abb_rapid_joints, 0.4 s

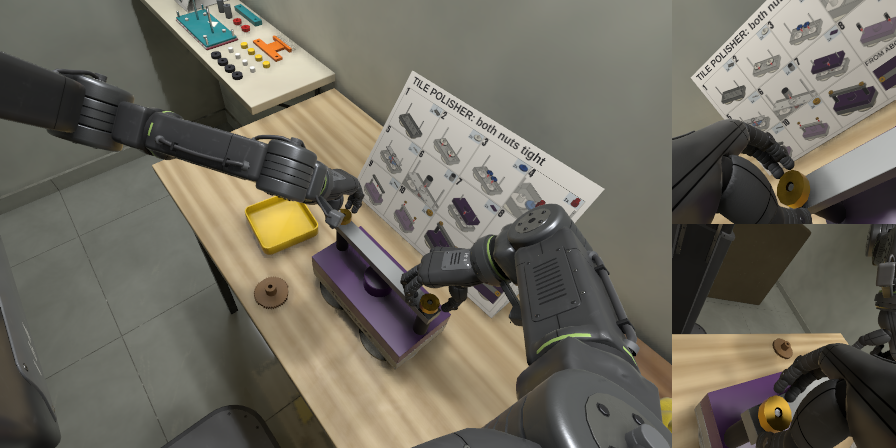R joints 62 22 -86 53 112 -75 -103, 500 -98 173, -4 0 -100, -56 83 2, 36, tips 12 15 105, 20 64 105, 5 64 105, -8 34 56, -18 33 49. L joints 31 31 -63 102 4 -77 76, 499 115 173, 4 0 -100, -98 -21 -4, 36, tips 12 -15 104, 20 -63 105, 5 -64 105, -8 -34 55, -18 -33 50. Torso joints 941. Base. Camera 213 -239 724, 38 49 -79, 80 -60 0
T_ROB_R: MoveAbsJ [61.6,21.9,-86.4,53.2,112.4,-75.1,-102.6], vmax, fine, tool0;
T_ROB_R: g_MoveTo 36.1;
T_ROB_R: Set_thumb [12.4,15.2,104.6];
T_ROB_R: Set_index [20.3,63.7,104.9];
T_ROB_R: Set_middle [4.9,64.1,104.9];
T_ROB_R: Set_ring [-8.4,33.8,55.6];
T_ROB_R: Set_little [-18.1,33.4,49.2];
T_ROB_L: MoveAbsJ [31.4,31.0,-63.4,101.7,3.9,-77.3,75.7], vmax, fine, tool0;
T_ROB_L: g_MoveTo 36.1;
T_ROB_L: Set_thumb [12.3,-14.9,104.4];
T_ROB_L: Set_index [19.9,-63.5,105.5];
T_ROB_L: Set_middle [5.0,-63.7,105.5];
T_ROB_L: Set_ring [-8.0,-33.5,55.3];
T_ROB_L: Set_little [-17.9,-32.8,49.7];
Set_torso [940.8];
Set_base [0.0,0.0,0.0];

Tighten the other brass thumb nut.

T_ROB_R: MoveAbsJ [61.4,23.6,-86.5,56.8,110.9,-72.1,-101.1], vmax, fine, tool0;
T_ROB_R: g_MoveTo 24.0;
T_ROB_R: Set_thumb [12.5,21.8,104.6];
T_ROB_R: Set_index [20.3,57.6,104.9];
T_ROB_R: Set_middle [4.9,57.6,104.9];
T_ROB_R: Set_ring [-8.4,33.9,54.9];
T_ROB_R: Set_little [-18.1,32.4,50.2];
T_ROB_L: MoveAbsJ [32.2,30.4,-63.2,100.4,6.4,-77.6,73.9], vmax, fine, tool0;
T_ROB_L: g_MoveTo 22.5;
T_ROB_L: Set_thumb [12.4,-21.5,104.4];
T_ROB_L: Set_index [19.9,-57.0,105.5];
T_ROB_L: Set_middle [5.0,-57.3,105.5];
T_ROB_L: Set_little [-17.7,-32.9,49.8];
Set_base [-0.1,0.0,0.0];
